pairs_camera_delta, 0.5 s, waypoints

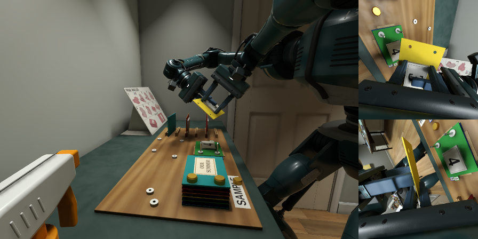R 116 -53 591, 69 68 -25, -53 71 46, 8. L 107 -50 555, -54 71 46, -68 -68 25, 50. Base. Camera 887, 0 -98 -21

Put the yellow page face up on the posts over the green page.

R: position x=+0 y=+0 z=+0 grip=+26 | L: position x=+0 y=+0 z=+0 rotation rx=+0.0 ry=+0.0 rz=+0.1 grip=-5
